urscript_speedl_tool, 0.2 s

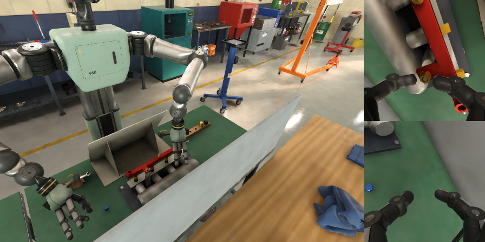R -312 692 316, 71 66 -23, 22 -51 -83, 30, tips 0 -25 144, 23 102 129, 0 23 146, -23 101 131. L 13 690 635, 2 99 -12, -21 12 97, 20, tips 0 20 129, 23 -103 129, 0 -18 130, -23 -103 129. Base. Camera 833, 3 61 79, 100 -5 0

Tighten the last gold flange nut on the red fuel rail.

speedl(in_tool([0.000, 0.000, 0.000, 0.00, 0.00, 0.00]), a=5) # right
rq_move(193) # right
set_thumb([0.000, 0.000, 0.000]) # right
set_index([0.000, 0.000, 0.000]) # right
set_middle([0.000, 0.000, 0.000]) # right
set_ring([0.000, 0.000, 0.000]) # right
speedl(in_tool([-0.001, -0.002, 0.000, 0.00, 0.00, 0.00]), a=5) # left
rq_move(214) # left
set_thumb([0.000, 0.000, 0.000]) # left
set_index([0.000, 0.000, 0.000]) # left
set_middle([0.000, 0.000, 0.000]) # left
set_ring([0.000, 0.000, 0.000]) # left
set_base([0.000, 0.000, 0.00])
